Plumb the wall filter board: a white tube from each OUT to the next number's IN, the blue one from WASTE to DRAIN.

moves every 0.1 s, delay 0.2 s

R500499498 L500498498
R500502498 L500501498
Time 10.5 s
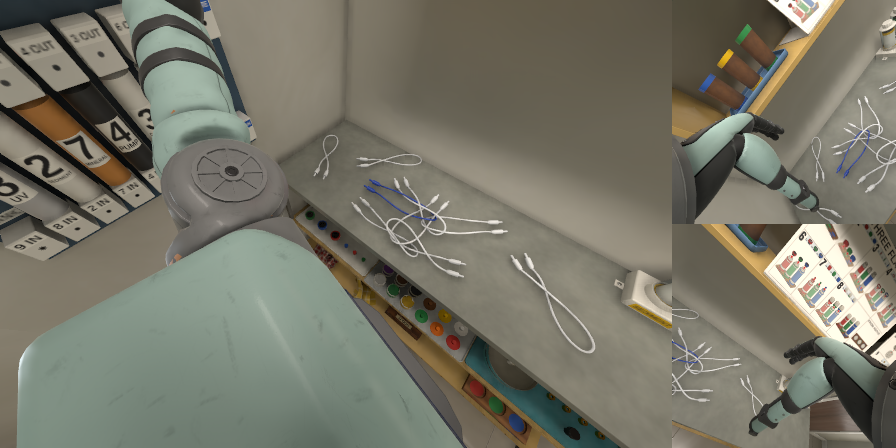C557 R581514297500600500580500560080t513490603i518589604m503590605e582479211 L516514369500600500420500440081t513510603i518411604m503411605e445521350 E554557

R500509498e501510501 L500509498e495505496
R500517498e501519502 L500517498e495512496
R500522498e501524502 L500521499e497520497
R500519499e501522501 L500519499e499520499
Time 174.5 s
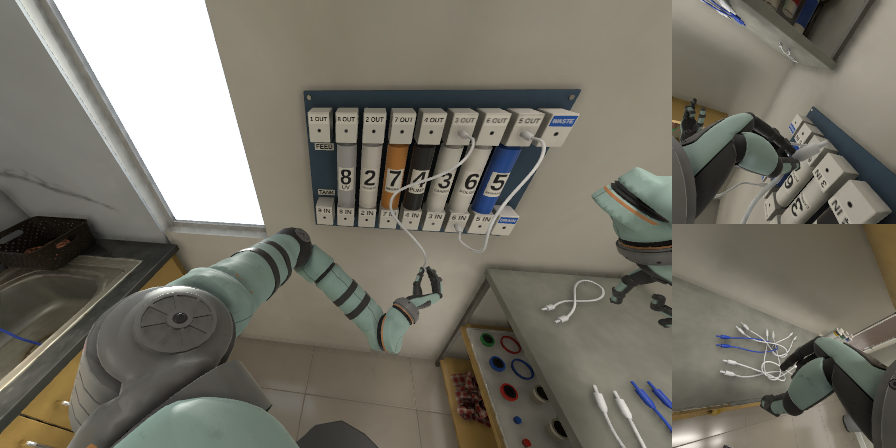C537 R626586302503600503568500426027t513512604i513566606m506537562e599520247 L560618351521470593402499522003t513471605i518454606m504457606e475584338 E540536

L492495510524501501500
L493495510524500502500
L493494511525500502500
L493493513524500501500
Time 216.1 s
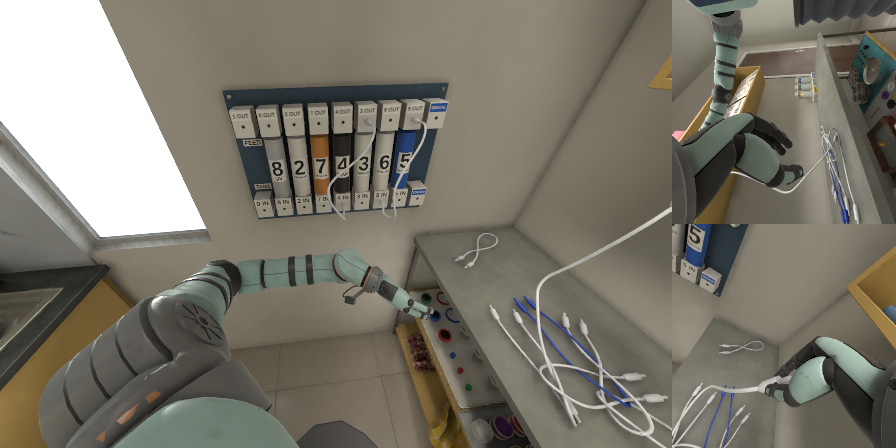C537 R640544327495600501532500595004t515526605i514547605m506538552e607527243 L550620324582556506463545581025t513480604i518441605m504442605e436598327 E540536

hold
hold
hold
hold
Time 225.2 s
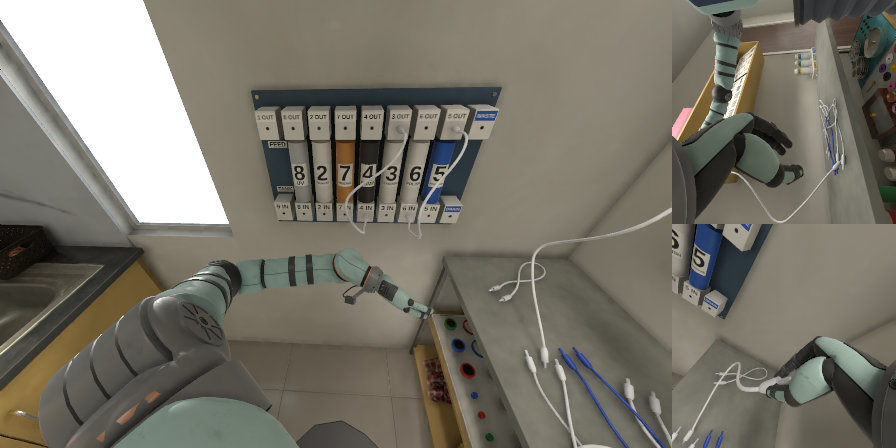C537 R640544327495600501532500595004t513525605i514546605m506538552e607527242 L550620325582556506463545581025t513480604i518441605m504442605e436598327 E540536

hold
hold
hold
hold
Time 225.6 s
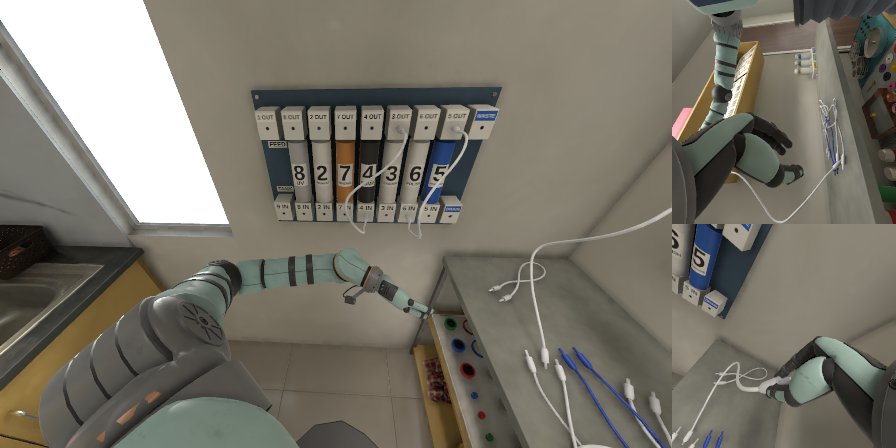C537 R640544327495600501532500595004t513525605i514546605m506538552e607527242 L550620325582556506463545581025t513480604i518441605m504442605e436598327 E540536

Rt502528488i505475486
hold
hold
hold
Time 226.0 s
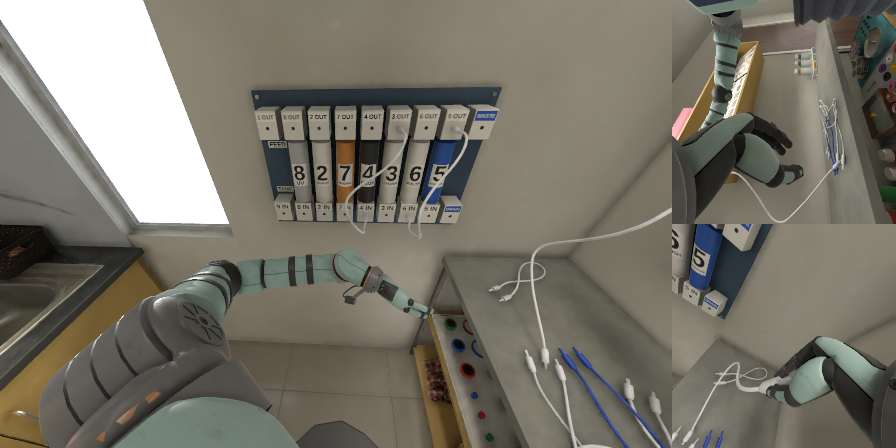C537 R640544327495600501532500595004t512525605i514546605m506538552e607527242 L550620325582556506463545581025t513480604i518441605m504442605e436598327 E540536

Rt506528488
hold
Rt509527488
hold
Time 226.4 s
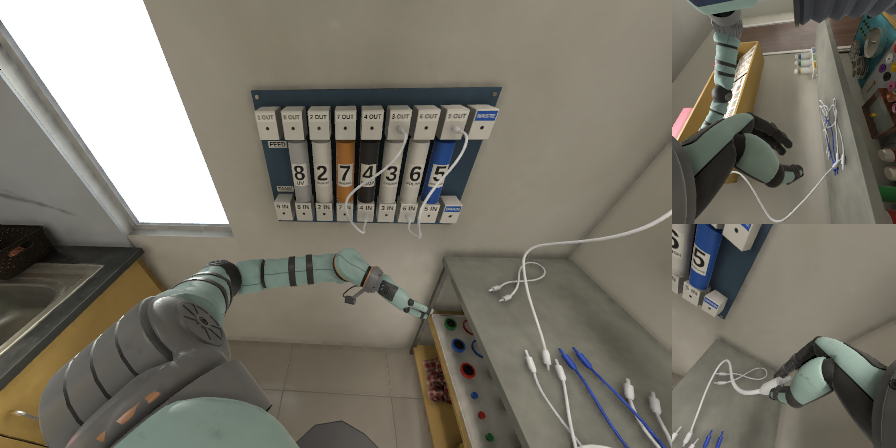C537 R640544327495600501532500595003t508526604i514546605m506538552e607527242 L550620325582556506463545581025t513480604i518441605m504442605e436598327 E540536

hold
hold
hold
hold
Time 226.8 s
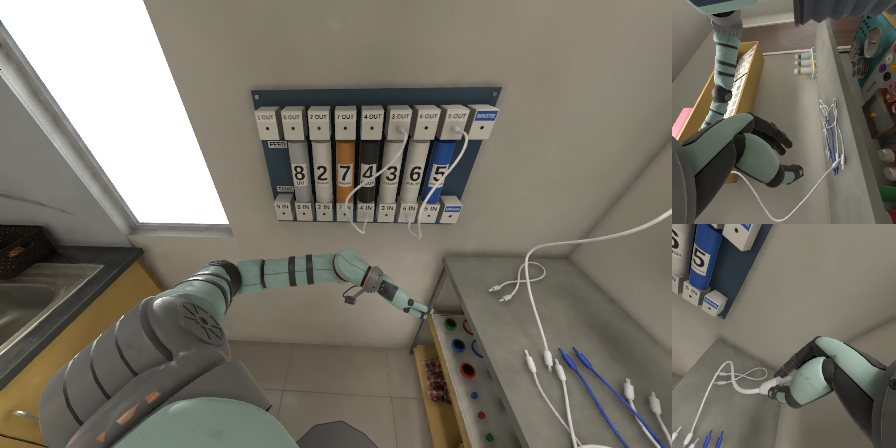C537 R640544327495600501532500595004t511526604i514546605m506538552e607527242 L550620325582556506463545581025t513480604i518441605m504442605e436598327 E540536

hold
hold
hold
hold
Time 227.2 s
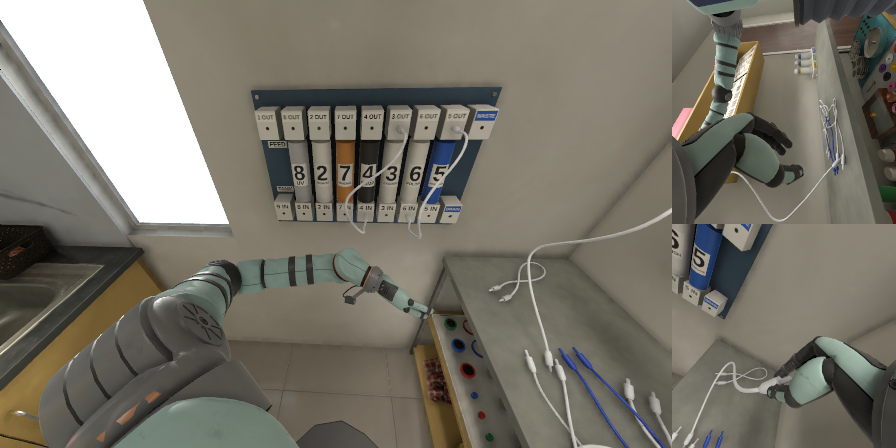C537 R640544327495600501532500595004t512525605i514546605m506538552e607527242 L550620325582556506463545581025t513480604i518441605m504442605e436598327 E540536

hold
hold
hold
hold
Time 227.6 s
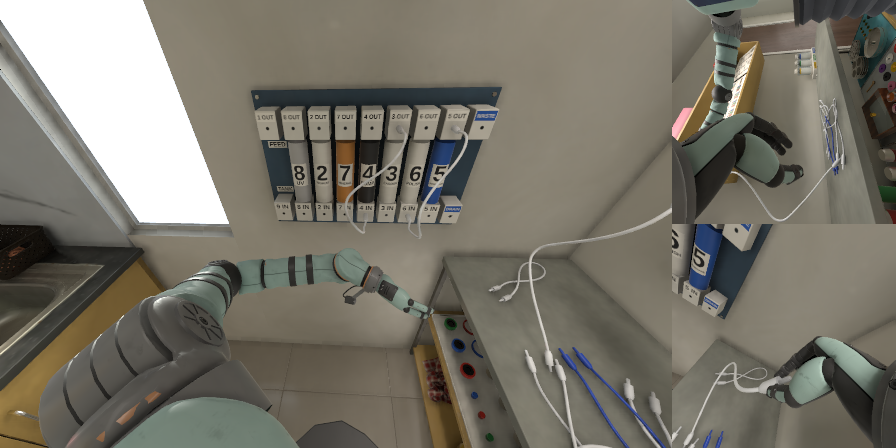C537 R640544327495600501532500595004t513525605i514546605m506538552e607527242 L550620325582556506463545581025t513480604i518441605m504442605e436598327 E540536

hold
hold
hold
hold
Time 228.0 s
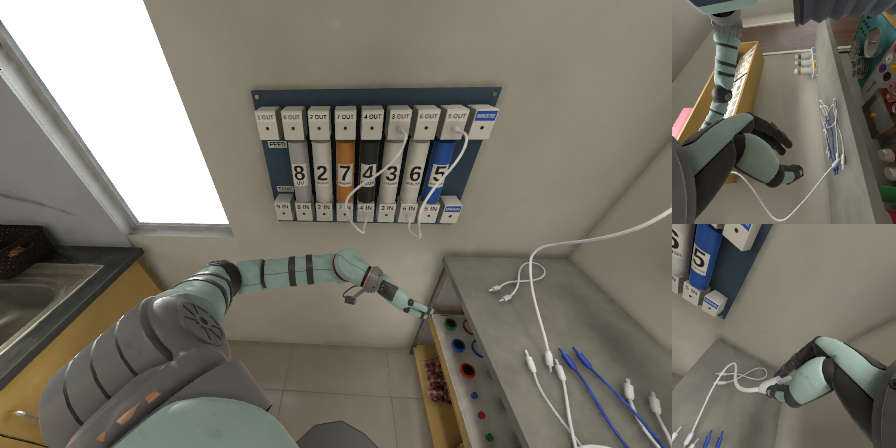C537 R640544327495600501532500595004t513525605i514546605m506538552e607527242 L550620325582556506463545581025t513480604i518441605m504442605e436598327 E540536

hold
hold
hold
hold
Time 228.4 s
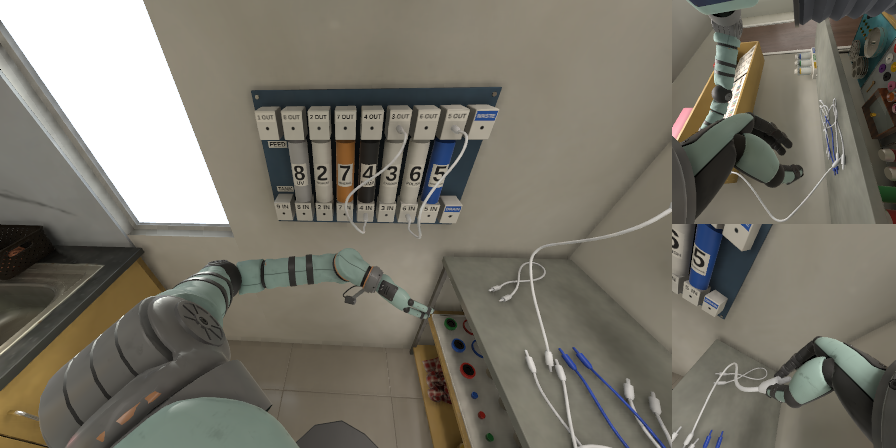C537 R640544327495600501532500595004t513525605i514546605m506538552e607527242 L550620325582556506463545581025t513480604i518441605m504442605e436598327 E540536

hold
hold
hold
hold
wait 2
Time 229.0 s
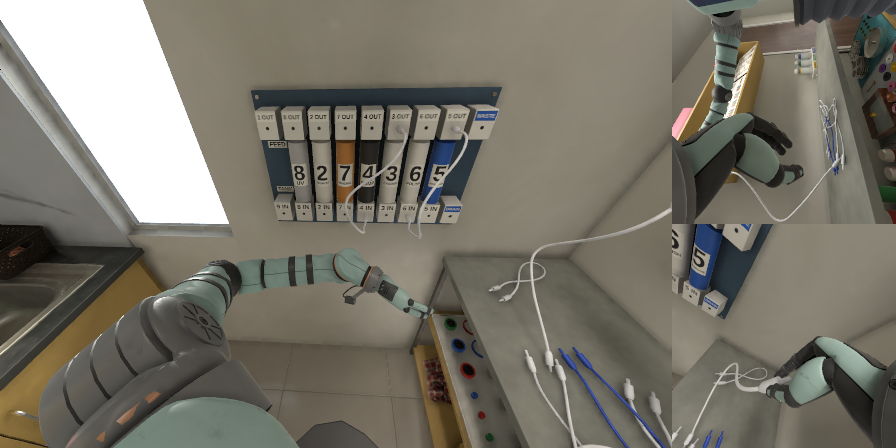C537 R640544327495600501532500595004t514525605i514546605m506538552e607527242 L550620325582556506463545581025t513480604i518441605m504442605e436598327 E540536

hold
hold
hold
hold
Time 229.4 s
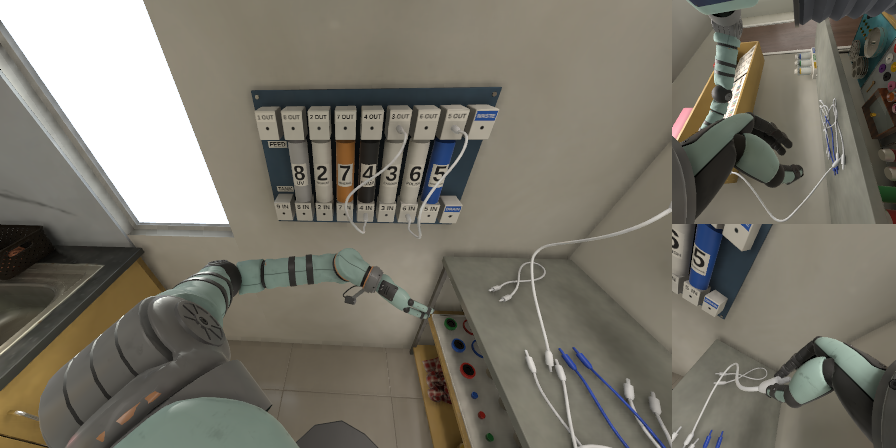C537 R640544327495600501532500595004t514525605i514546605m506538552e607527242 L550620325582556506463545581025t513480604i518441605m504442605e436598327 E540536

hold
hold
hold
hold
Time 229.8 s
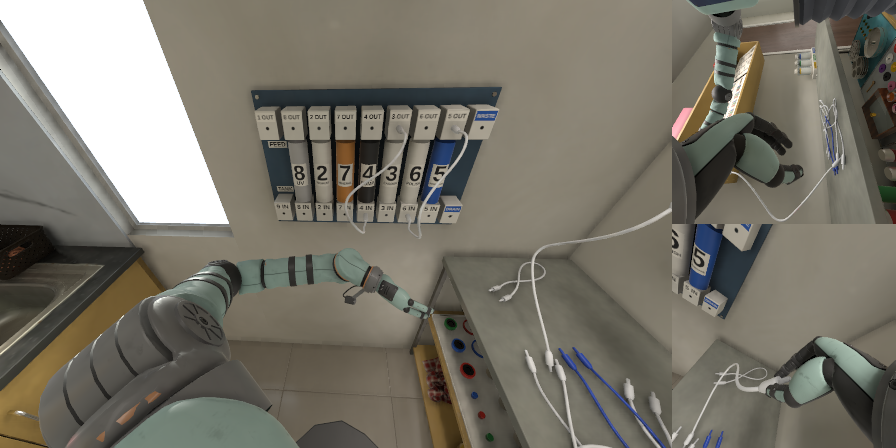C537 R640544327495600501532500595004t514525605i514546605m506538552e607527242 L550620325582556506463545581025t513480604i518441605m504442605e436598327 E540536

hold
hold
hold
hold
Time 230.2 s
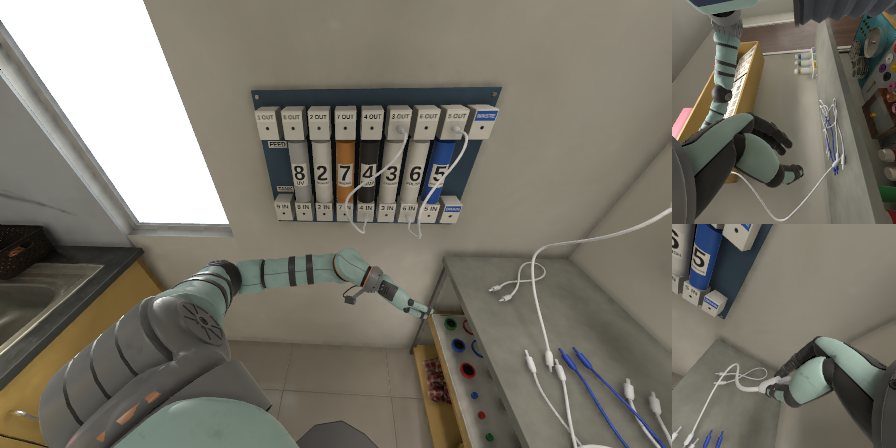C537 R640544327495600501532500595004t514525605i514546605m506538552e607527242 L550620325582556506463545581025t513480604i518441605m504442605e436598327 E540536

hold
hold
hold
hold
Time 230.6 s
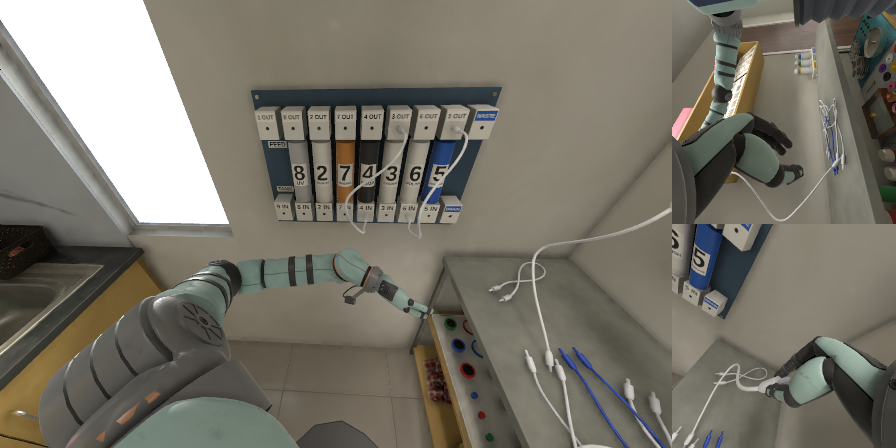C537 R640544327495600501532500595004t514525605i514546605m506538552e607527242 L550620325582556506463545581025t513480604i518441605m504442605e436598327 E540536

hold
hold
hold
hold
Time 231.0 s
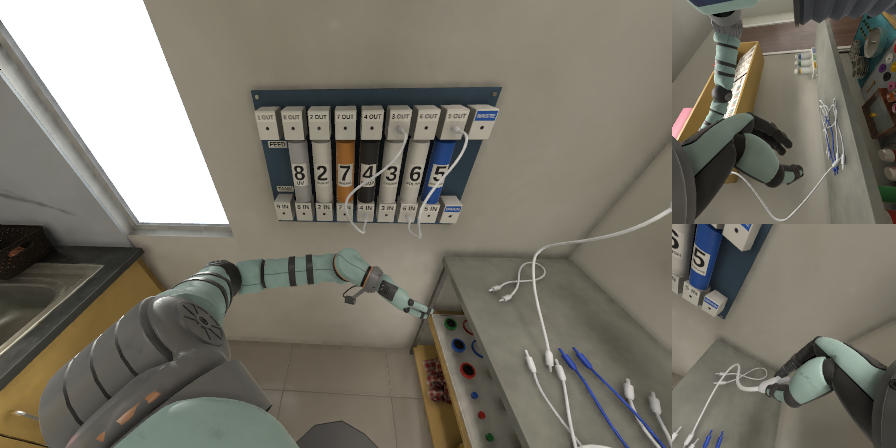C537 R640544327495600501532500595004t515525605i514546605m506538552e607527242 L550620325582556506463545581025t513480604i518441605m504442605e436598327 E540536

hold
hold
hold
hold
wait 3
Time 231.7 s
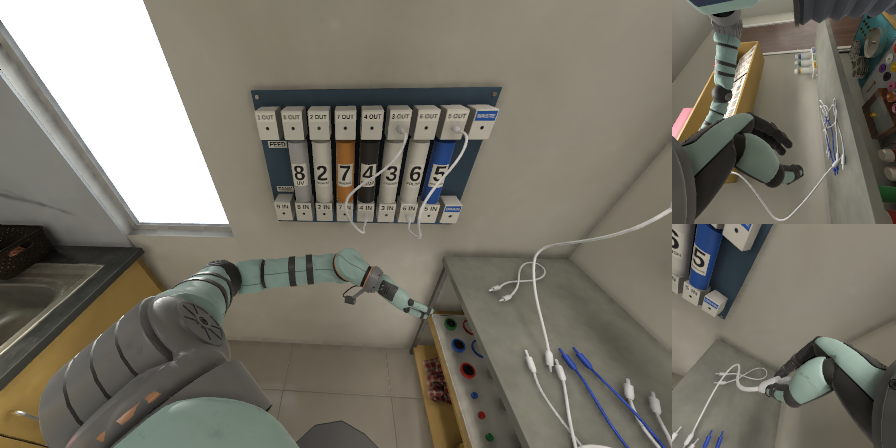C537 R640544327495600501532500595004t515525605i514546605m506538552e607527242 L550620325582556506463545581025t513480604i518441605m504442605e436598327 E540536

hold
hold
hold
Rt501528488
hold
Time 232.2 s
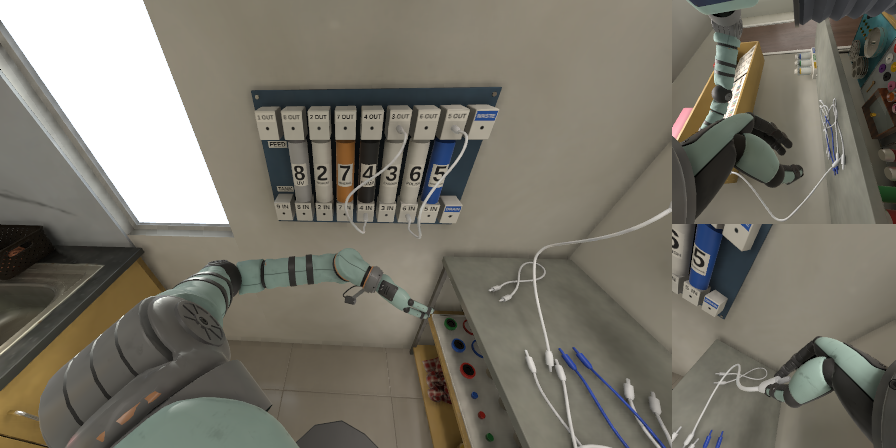C537 R640544327495600501532500595004t515525605i514546605m506538552e607527242 L550620325582556506463545581025t513480604i518441605m504442605e436598327 E540536

hold
hold
hold
R495487495
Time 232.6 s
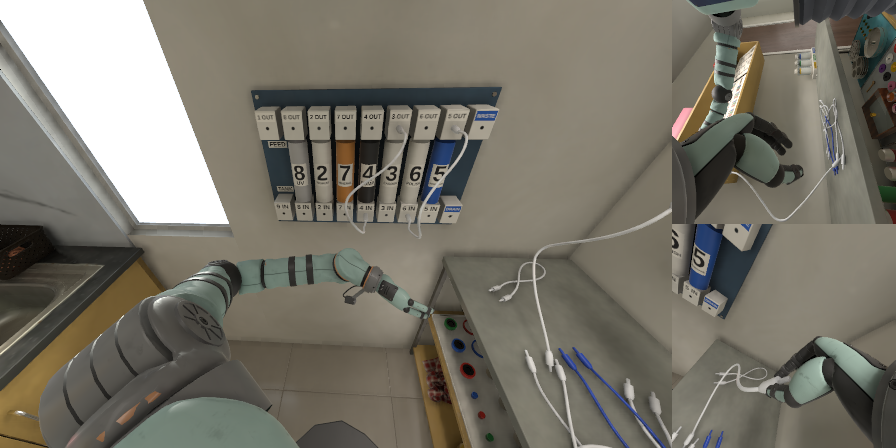C537 R640544327495600501532500595004t513525605i514546605m506538552e607527242 L550620325582556506463545581025t513480604i518441605m504442605e436598327 E540536

R490477492
R488474491
R488475491
R488477490
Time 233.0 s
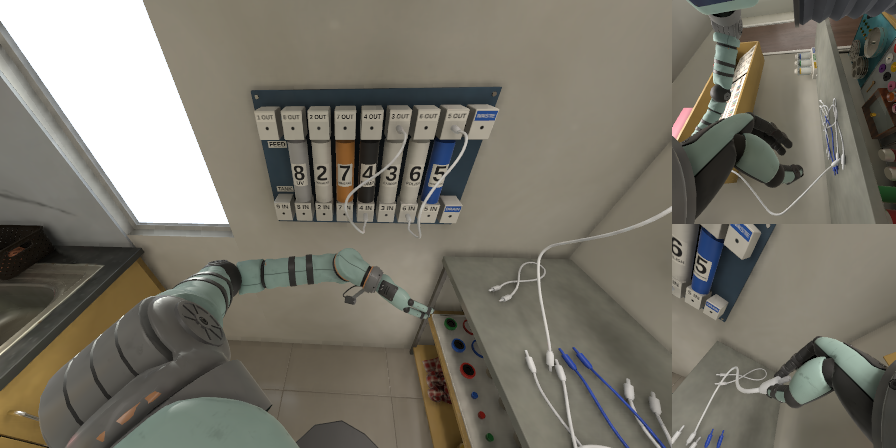C537 R637538326495600501532500595004t512525605i514546605m506538552e607525241 L550620324582556506463545581025t513480604i518441605m504442605e436598327 E540536

R488479488
R487482486
R487484484
R488486484
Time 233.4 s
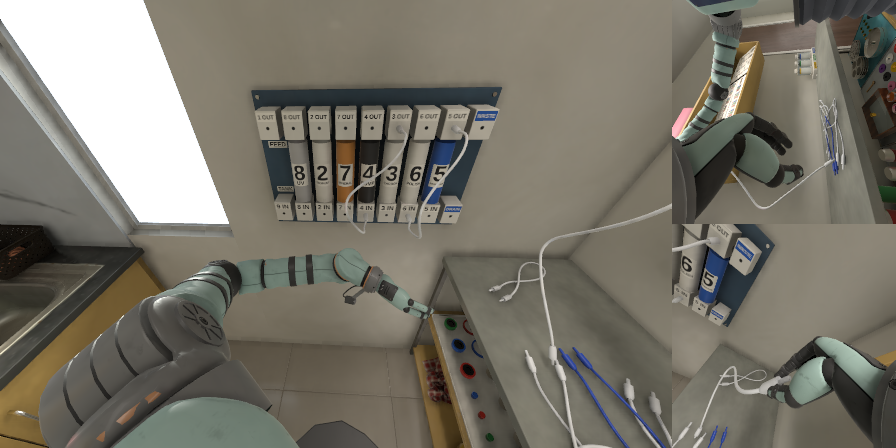C537 R632529322495600502532500595004t512526604i514546605m506538552e608520238 L550620325582556506463545581025t513480604i518441605m504442605e436598327 E540536

R489488486t506527488
R492492491
R496495495
R498497497
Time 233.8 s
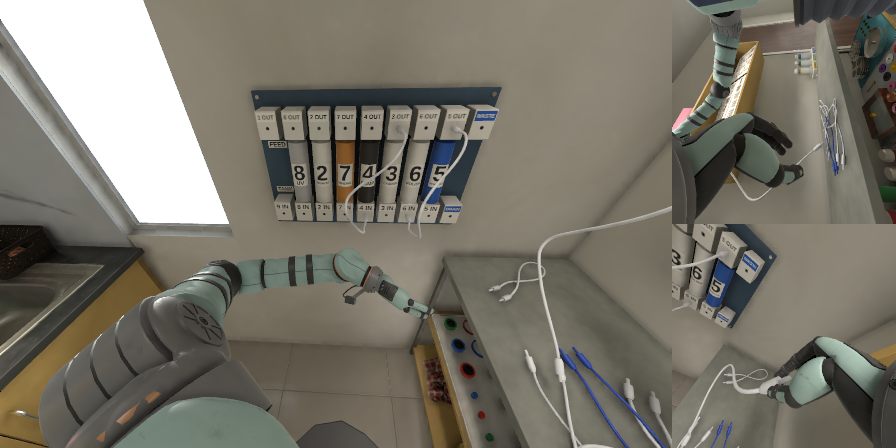C537 R627523316495600502532500595004t512525604i514546605m506538552e611518232 L550620325582556506463545581025t513480604i518441605m504442605e436598327 E540536

R499498498
R499498498
hold
hold
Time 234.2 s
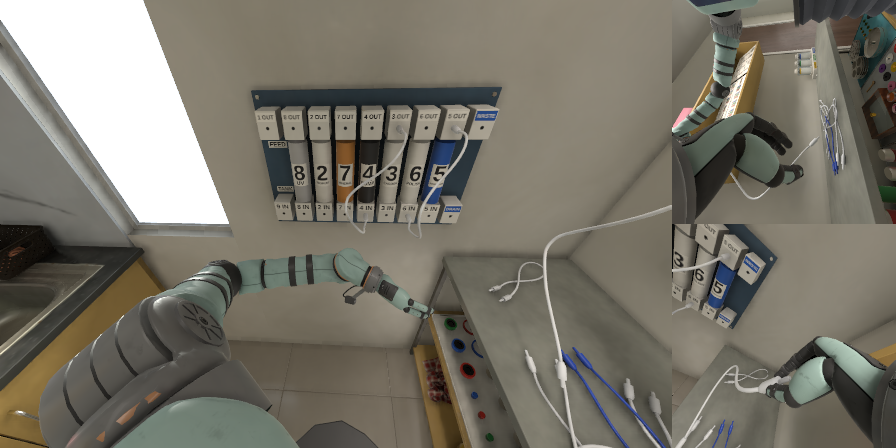C537 R627523316495600501532500595004t514525605i514546605m506538552e611518231 L550620325582556506463545581025t513480604i518441605m504442605e436598327 E540536

hold
hold
R500499499
R500499500
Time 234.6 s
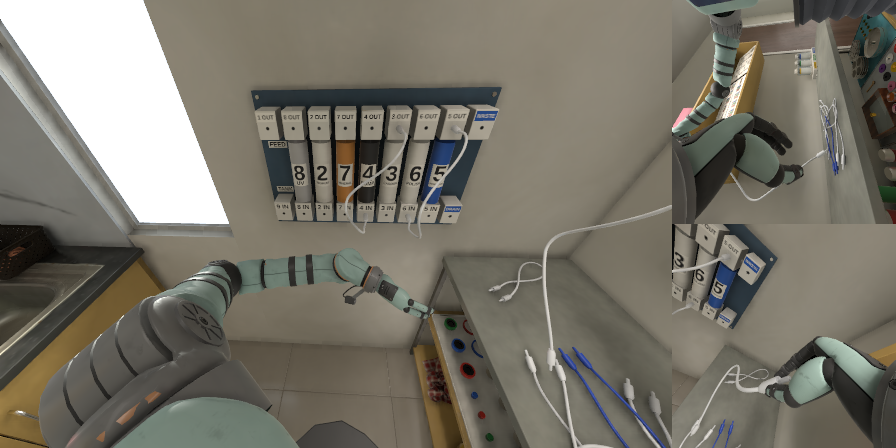C537 R626523316495600501532500595004t515525605i514546605m506538552e611518231 L550620325582556506463545581025t513480604i518441605m504442605e436598327 E540536

hold
Rt502528488
hold
hold
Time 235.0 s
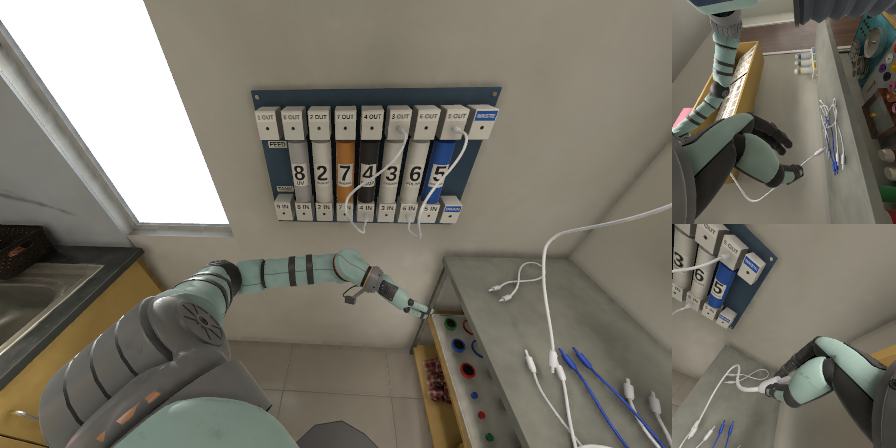C537 R627523316495600501532500595004t515525605i514546605m506538552e611518232 L550620325582556506463545581025t513480604i518441605m504442605e436598327 E540536

hold
hold
hold
hold
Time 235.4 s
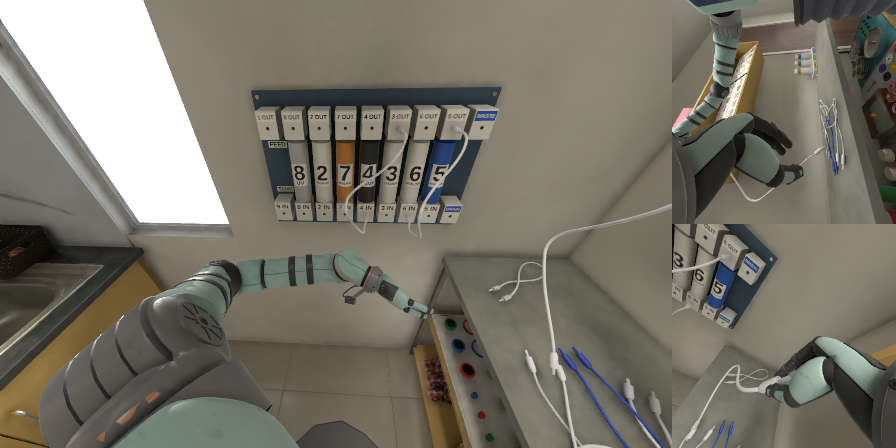C537 R627523316495600501532500595004t514525605i514546605m506538552e611518232 L550620325582556506463545581025t513480604i518441605m504442605e436598327 E540536

hold
R499498498
hold
Rt501528488
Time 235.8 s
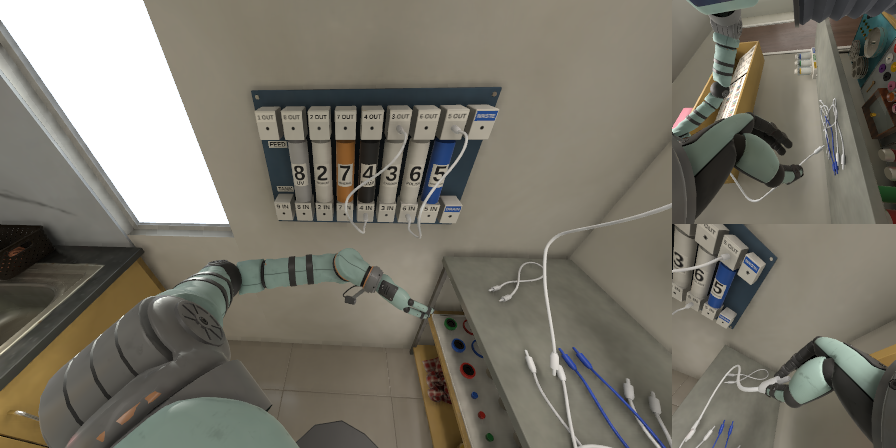C537 R627523316495600501532500595004t514525605i514546605m506538552e611518232 L550620325582556506463545581025t513480604i518441605m504442605e436598327 E540536

hold
hold
hold
hold
hold
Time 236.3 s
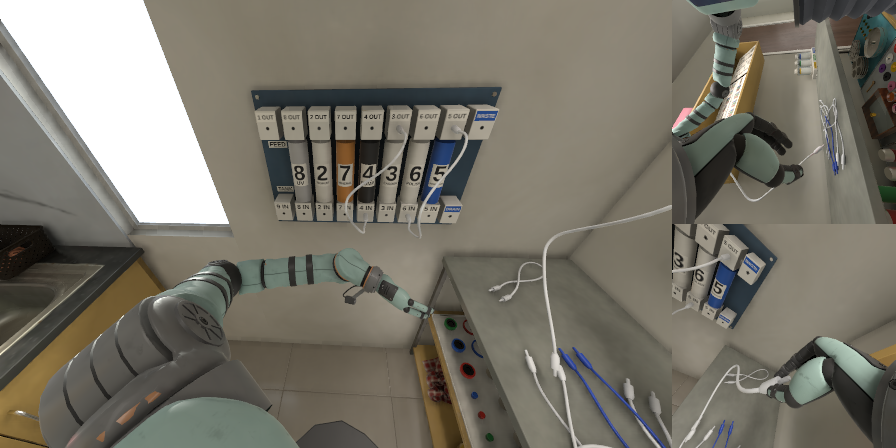C537 R626523316495600501532500595004t512526604i514546605m506538552e611518232 L550620325582556506463545581025t513480604i518441605m504442605e436598327 E540536

Rt507527489
hold
hold
hold
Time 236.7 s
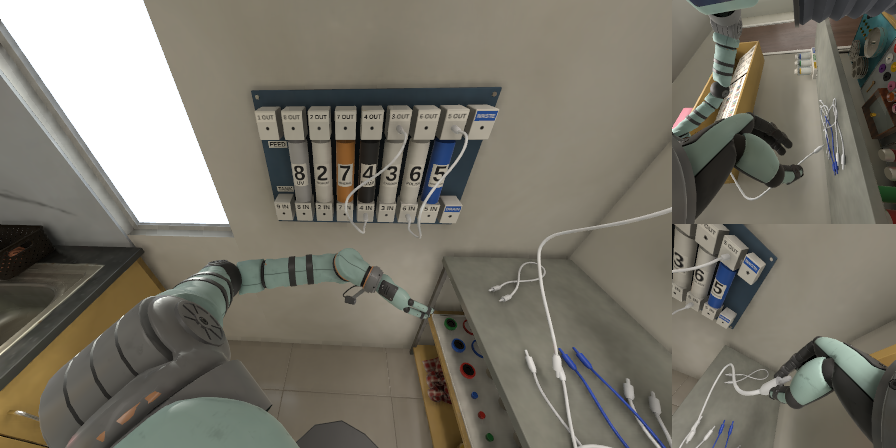C537 R626523316495600501532500595003t509526604i514546605m506538552e611518232 L550620325582556506463545581025t513480604i518441605m504442605e436598327 E540536

hold
hold
hold
hold
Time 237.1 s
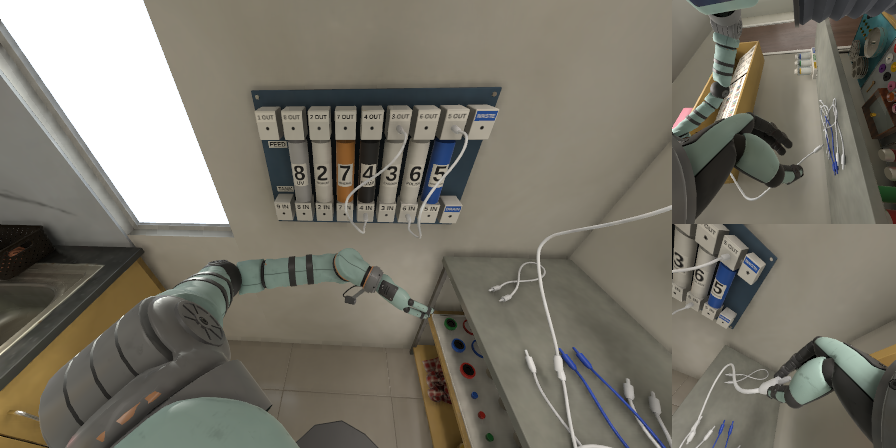C537 R626523316495600501532500595004t512525605i514546605m506538552e611518232 L550620325582556506463545581025t513480604i518441605m504442605e436598327 E540536

hold
hold
hold
hold
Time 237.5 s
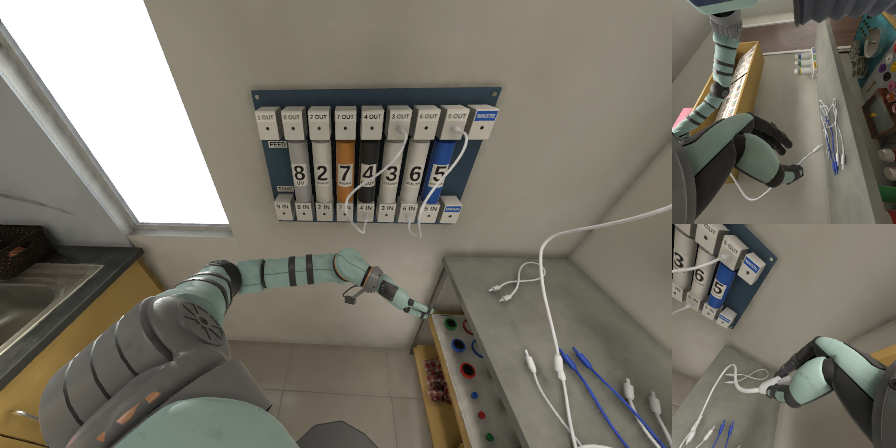C537 R626523316495600501532500595004t513525605i514546605m506538552e611518232 L550620325582556506463545581025t513480604i518441605m504442605e436598327 E540536

hold
hold
hold
hold
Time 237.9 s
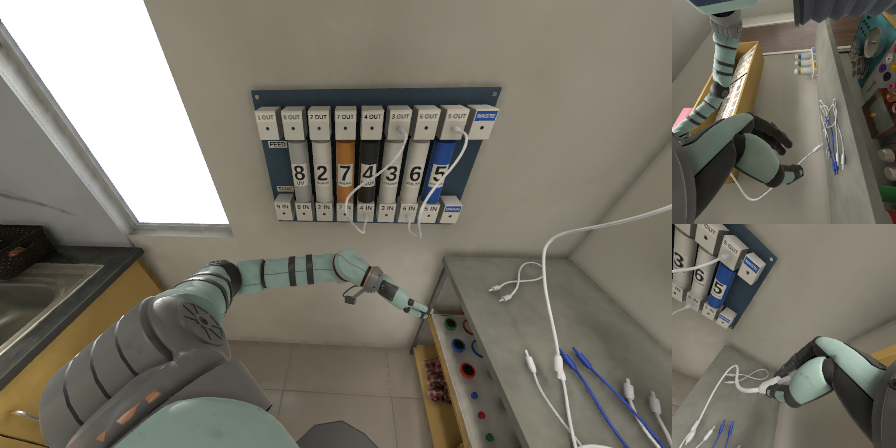C537 R626523316495600501532500595004t513525605i514546605m506538552e611518232 L550620325582556506463545581025t513480604i518441605m504442605e436598327 E540536

hold
hold
hold
hold
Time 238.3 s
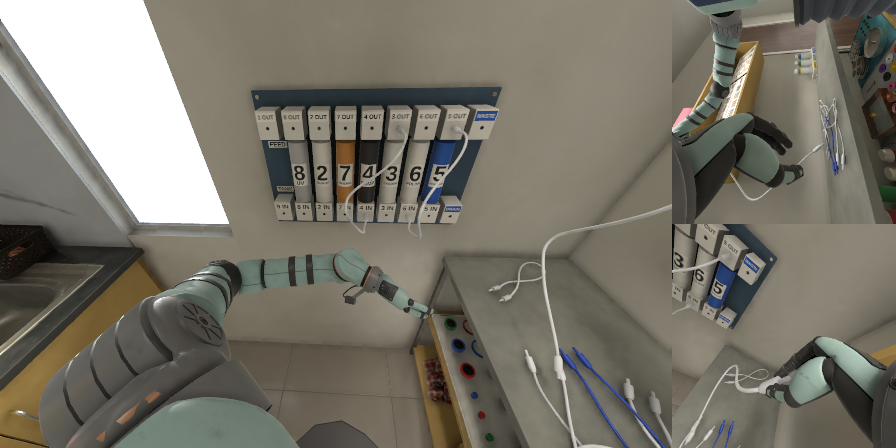C537 R626523316495600501532500595004t514525605i514546605m506538552e611518232 L550620325582556506463545581025t513480604i518441605m504442605e436598327 E540536

hold
hold
hold
hold
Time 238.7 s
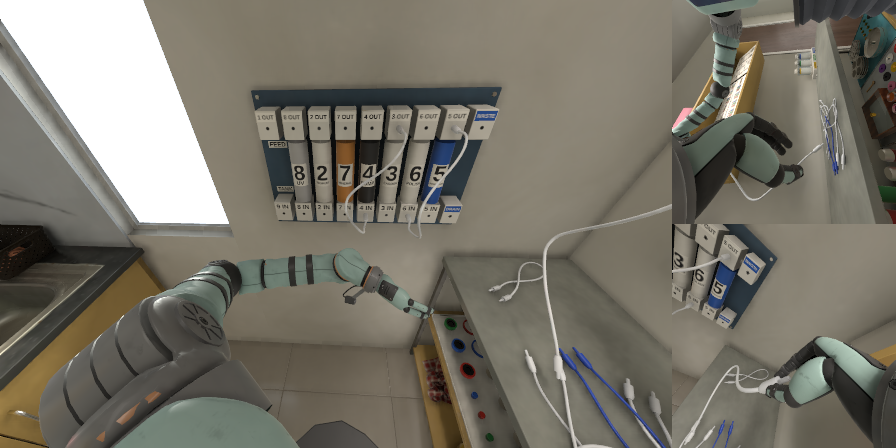C537 R626523316495600501532500595004t514525605i514546605m506538552e611518232 L550620325582556506463545581025t513480604i518441605m504442605e436598327 E540536

hold
hold
hold
hold
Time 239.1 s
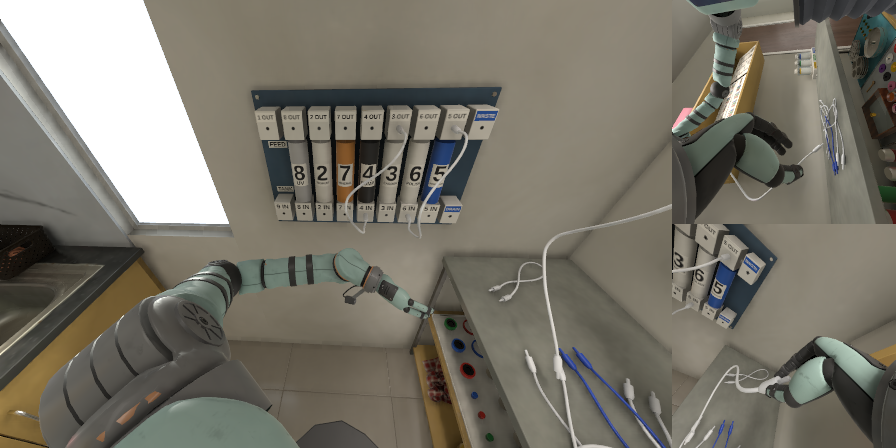C537 R626523316495600501532500595004t514525605i514546605m506538552e611518232 L550620325582556506463545581025t513480604i518441605m504442605e436598327 E540536

hold
hold
hold
hold
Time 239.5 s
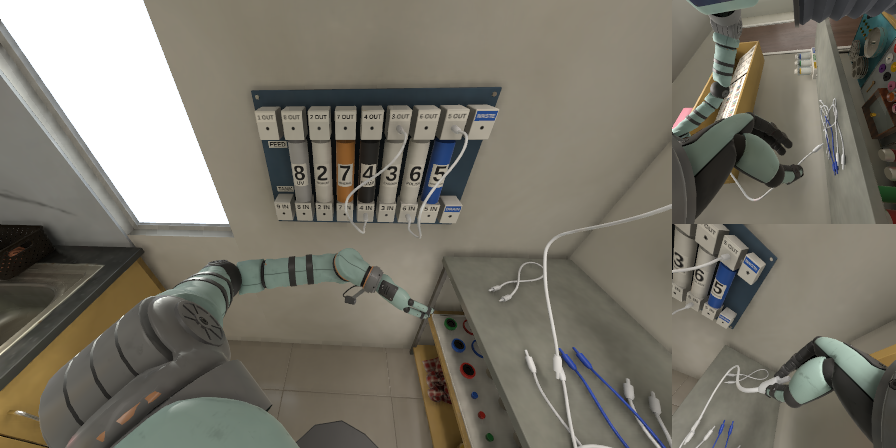C537 R626523316495600501532500595004t514525605i514546605m506538552e611518232 L550620325582556506463545581025t513480604i518441605m504442605e436598327 E540536

hold
hold
hold
hold
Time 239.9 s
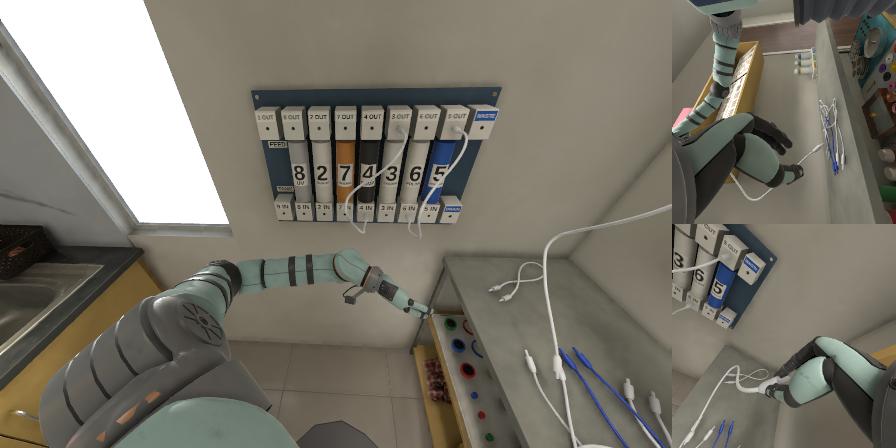C537 R626523316495600501532500595004t514525605i514546605m506538552e611518232 L550620325582556506463545581025t513480604i518441605m504442605e436598327 E540536

hold
hold
hold
hold
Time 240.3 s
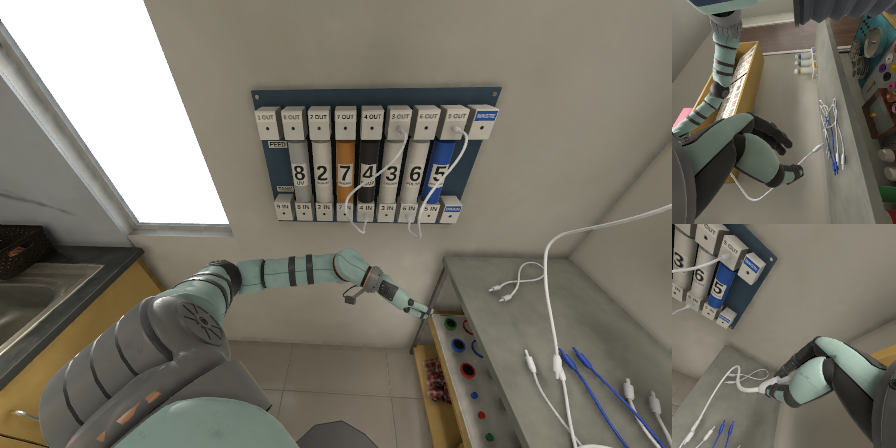C537 R626523316495600501532500595004t514525605i514546605m506538552e611518232 L550620325582556506463545581025t513480604i518441605m504442605e436598327 E540536

hold
Rt502528488
hold
hold
hold
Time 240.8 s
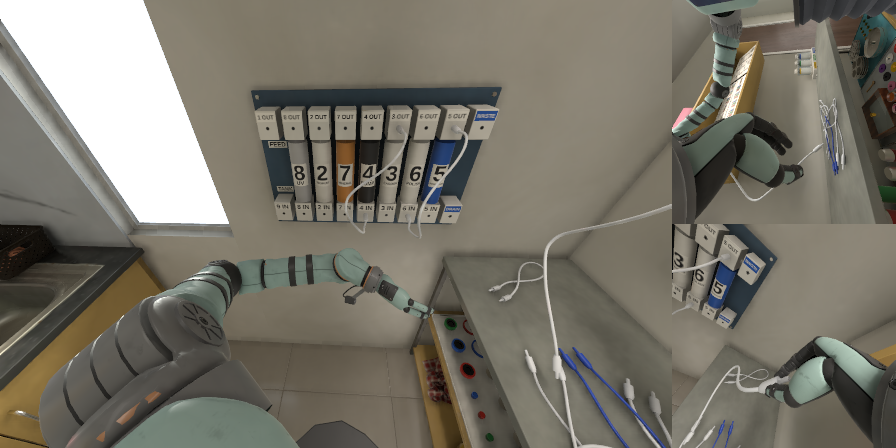C537 R626523316495600501532500595004t514525605i514546605m506538552e611518232 L550620325582556506463545581025t513480604i518441605m504442605e436598327 E540536

hold
hold
hold
hold
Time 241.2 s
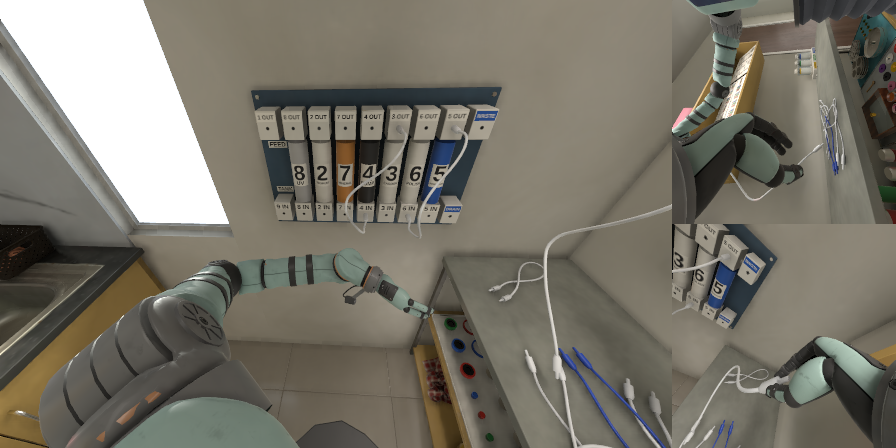C537 R626523316495600501532500595004t514525605i514546605m506538552e611518232 L550620325582556506463545581025t513480604i518441605m504442605e436598327 E540536

hold
hold
hold
hold
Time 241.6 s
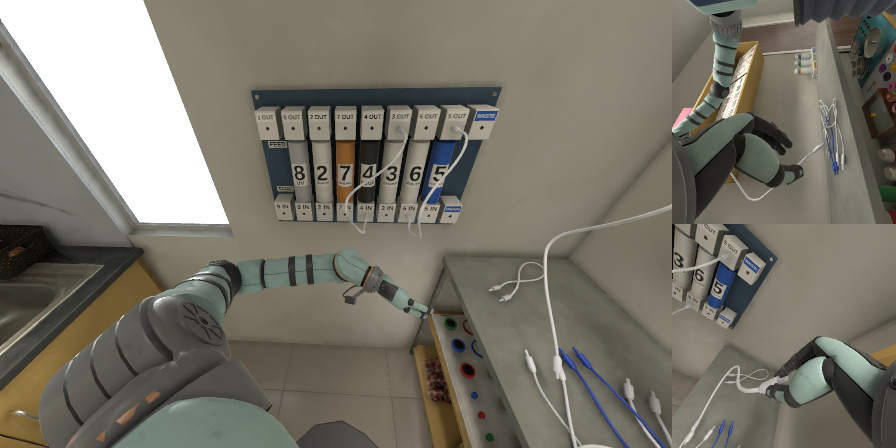C537 R626523316495600501532500595004t514525605i514546605m506538552e611518232 L550620325582556506463545581025t513480604i518441605m504442605e436598327 E540536

hold
hold
hold
R499499497
R499499495500501500500
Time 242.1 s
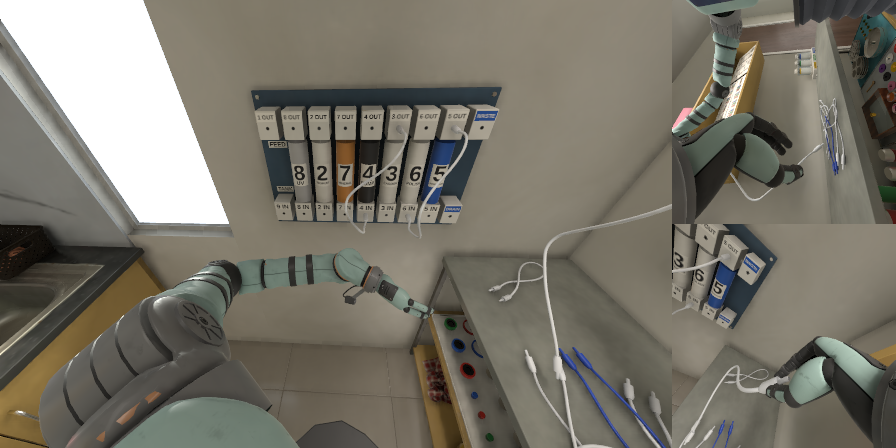C537 R626523316495600501532500595004t513525605i514546605m506538552e611518232 L550620325582556506463545581025t513480604i518441605m504442605e436598327 E540536

R499498493
R499498491500502500500
R498499488500503500500
R498499486500504500500
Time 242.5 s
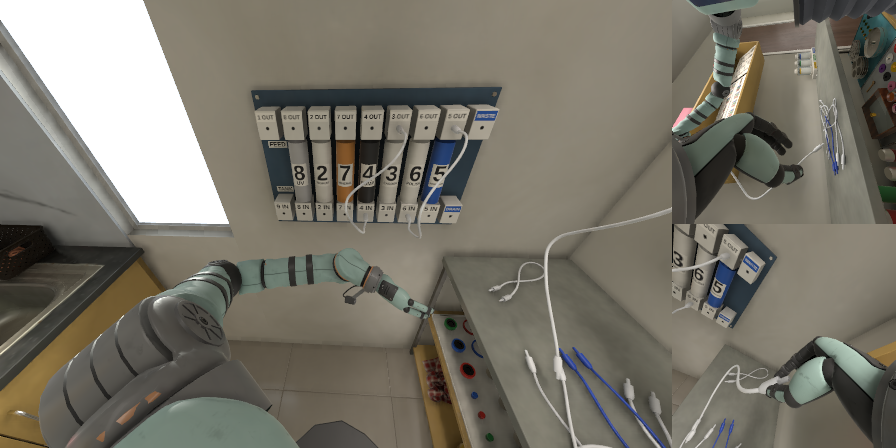C537 R626523315495600501533500594004t513525605i514546605m506538552e612518230 L550620325582556506463545581025t513480604i518441605m504442605e436598327 E540536

R498498483500504500500
R498498480500505501500
R497499477500506501500
R497498475500506500500
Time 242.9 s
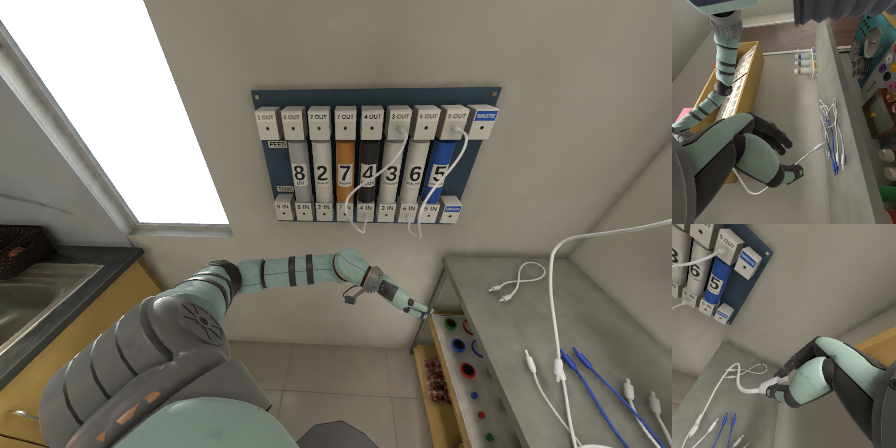C537 R626523309495600502538500592004t513525605i514546605m506538552e615518224 L550620325582556506463545581025t513480604i518441605m504442605e436598327 E540536

R497498473500507500500
R496498472500508500500
R496498473499507500500
R497498475499506501500
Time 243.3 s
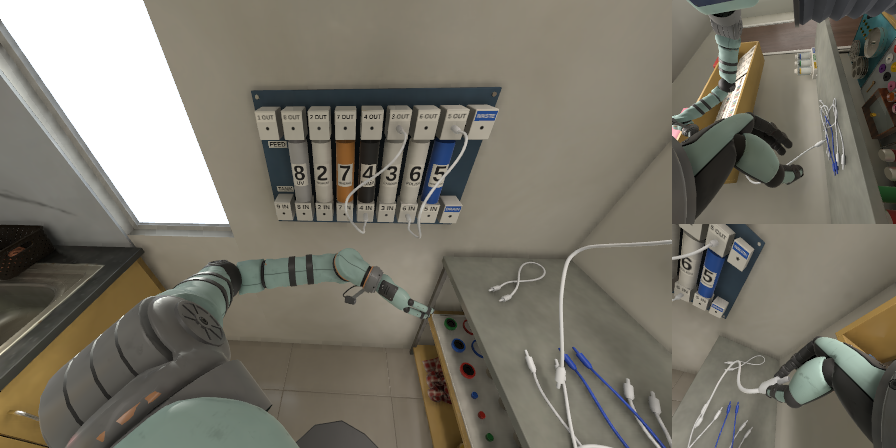C537 R625523299495600503547500588004t513525605i514546605m506538552e618517213 L550620325582556506463545581025t513480604i518441605m504442605e436598327 E540536

R497498478500506501500
R497499481500505500500
R498499483499504500500
R498498485499504500500
